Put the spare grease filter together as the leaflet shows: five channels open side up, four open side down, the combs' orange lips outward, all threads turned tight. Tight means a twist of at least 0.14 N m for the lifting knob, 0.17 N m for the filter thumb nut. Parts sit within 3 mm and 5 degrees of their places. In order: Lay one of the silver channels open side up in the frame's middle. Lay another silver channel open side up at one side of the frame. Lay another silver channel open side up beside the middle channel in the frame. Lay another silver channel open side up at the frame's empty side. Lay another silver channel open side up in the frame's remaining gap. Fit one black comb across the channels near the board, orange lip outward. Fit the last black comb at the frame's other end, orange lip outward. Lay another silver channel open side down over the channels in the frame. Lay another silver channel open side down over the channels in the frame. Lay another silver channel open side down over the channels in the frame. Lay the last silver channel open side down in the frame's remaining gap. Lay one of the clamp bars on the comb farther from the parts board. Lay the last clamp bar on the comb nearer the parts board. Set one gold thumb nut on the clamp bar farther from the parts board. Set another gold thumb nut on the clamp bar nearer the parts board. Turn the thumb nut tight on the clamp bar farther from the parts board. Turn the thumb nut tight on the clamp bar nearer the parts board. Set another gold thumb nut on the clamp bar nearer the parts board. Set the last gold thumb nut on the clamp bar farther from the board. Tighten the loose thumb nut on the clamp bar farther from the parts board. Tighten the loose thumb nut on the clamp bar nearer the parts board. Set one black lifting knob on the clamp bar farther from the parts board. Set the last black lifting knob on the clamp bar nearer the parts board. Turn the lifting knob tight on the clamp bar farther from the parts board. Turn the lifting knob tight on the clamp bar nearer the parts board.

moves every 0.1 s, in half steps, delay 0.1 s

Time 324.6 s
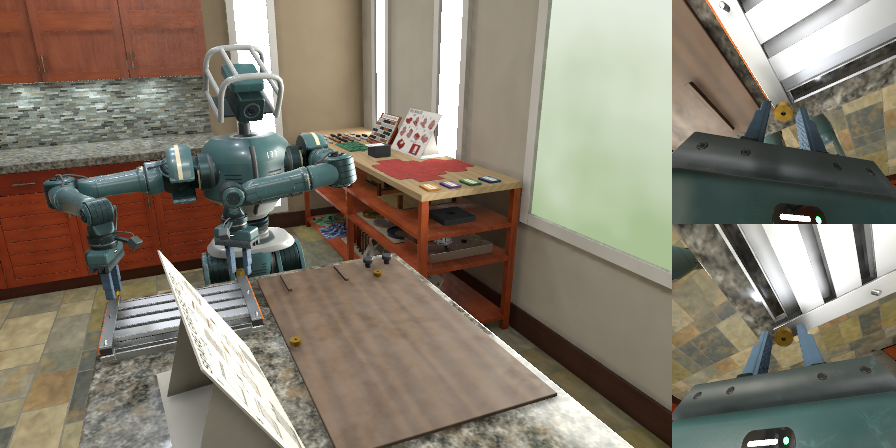C519 R354641533502600500518499402036e302589589 L429641559499600500403500525036e498578588

R500500500500390500500 L500500500500392500500
R500500500500392500500 L500500500500392500500e496482501
R500500500500392500500 L500500500500390500500
R500500500500392500500 L500500500500390500500
R500500500500416500500 L500500500500416500500
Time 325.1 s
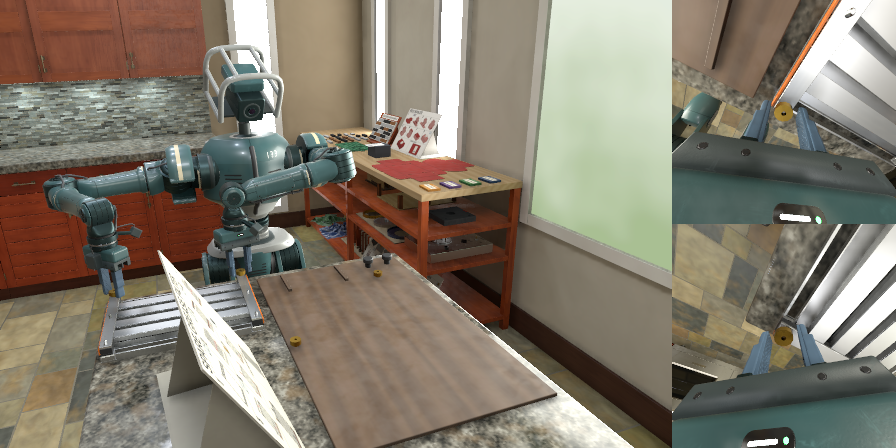C519 R354641533502600500593498463036e302589589 L429641559499600499427499432036e497575588

R500500500500458500500 L500500500500460500500
L500500500500490500500
hold
hold
hold
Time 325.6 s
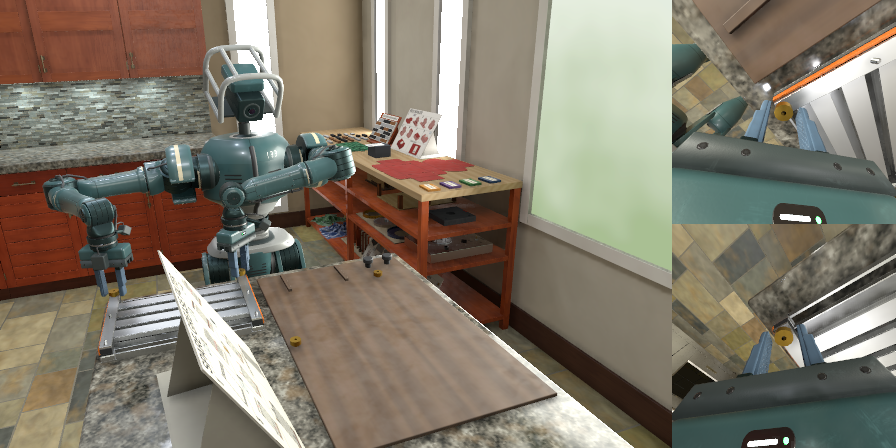C519 R354641533502600500600498501036e302589589 L429641559500600499458499409036e497574588

hold
L500502500
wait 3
R500500500500500500464 L500500500500500500464
hold
hold
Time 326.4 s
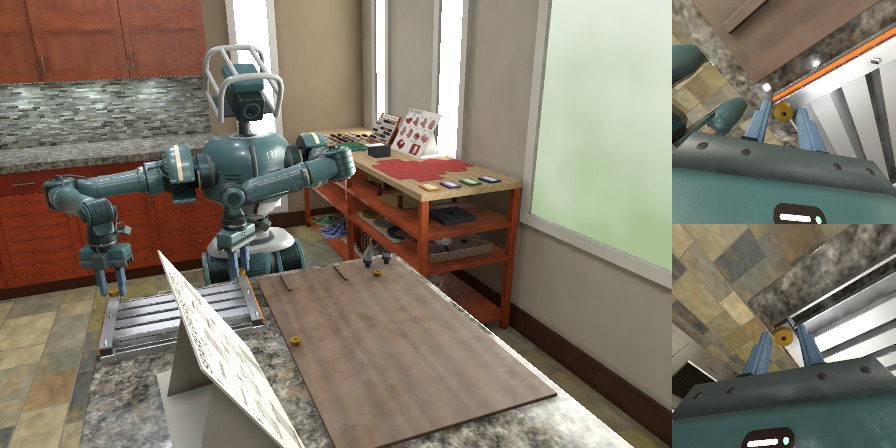C519 R354641533502600500600498501033e302589589 L429641559500600499458499409034e497574588

hold
hold
hold
R502500499500524500500 L500500500500524500500
R502500499500566500500 L500500500500566500500
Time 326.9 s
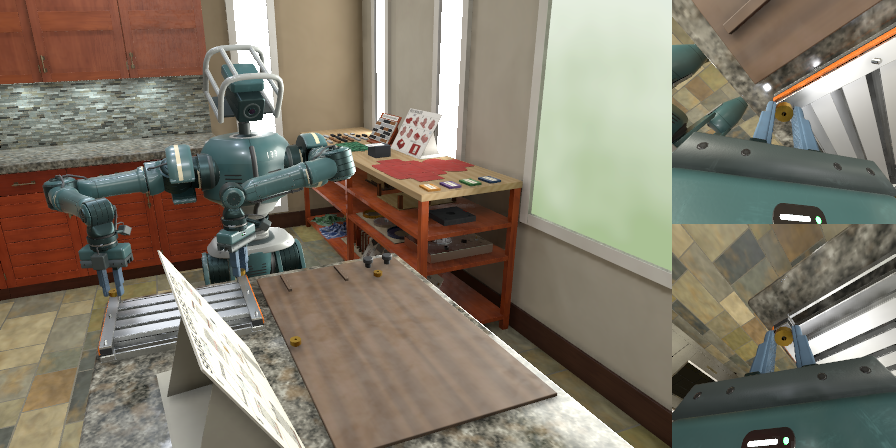C519 R354641533502600500600498499023e302589589 L429641559500600499456499410023e497574588

R500500500500598500500 L500500500500596500500
R500500500500608500500 L500500500500606500500
R500500500500608500500 L500500500500608500500
R502500499500608500500 L500500500500610500500
R502500499500608500500 L499500498500610500500
